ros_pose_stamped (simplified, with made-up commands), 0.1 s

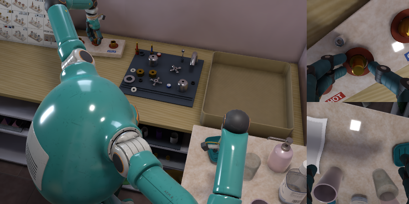R 303 -382 255, 0 1 -100, 50 87 0, 126, tips 0 -75 146, 12 74 147, -12 74 147. L 320 711 62, 0 -1 -100, 24 -97 1, 33, tips 0 25 145, 12 -26 146, -12 -25 146. Base. Camera -198 -763 1187, 36 58 -73, 86 -51 1
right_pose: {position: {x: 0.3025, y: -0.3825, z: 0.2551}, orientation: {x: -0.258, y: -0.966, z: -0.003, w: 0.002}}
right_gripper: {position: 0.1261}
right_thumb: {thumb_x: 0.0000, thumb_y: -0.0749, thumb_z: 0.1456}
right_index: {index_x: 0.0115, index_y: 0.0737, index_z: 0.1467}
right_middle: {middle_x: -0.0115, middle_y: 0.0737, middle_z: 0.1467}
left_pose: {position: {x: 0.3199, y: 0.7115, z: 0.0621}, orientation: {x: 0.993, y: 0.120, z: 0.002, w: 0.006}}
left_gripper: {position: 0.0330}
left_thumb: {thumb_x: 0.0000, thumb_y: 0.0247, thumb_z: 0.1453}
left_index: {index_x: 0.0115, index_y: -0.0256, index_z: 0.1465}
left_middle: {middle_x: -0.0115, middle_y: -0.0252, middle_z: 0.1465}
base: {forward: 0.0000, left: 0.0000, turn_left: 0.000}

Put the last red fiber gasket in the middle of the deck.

right_index: {index_x: 0.0115, index_y: 0.0736, index_z: 0.1468}
right_middle: {middle_x: -0.0115, middle_y: 0.0736, middle_z: 0.1468}
left_pose: {position: {x: 0.3199, y: 0.7115, z: 0.0571}, orientation: {x: 0.993, y: 0.120, z: 0.002, w: 0.006}}
left_gripper: {position: 0.0182}
left_thumb: {thumb_x: 0.0000, thumb_y: 0.0154, thumb_z: 0.1427}
left_index: {index_x: 0.0115, index_y: -0.0181, index_z: 0.1447}
left_middle: {middle_x: -0.0115, middle_y: -0.0186, middle_z: 0.1448}
base: {forward: -0.0001, left: 0.0000, turn_left: 0.000}
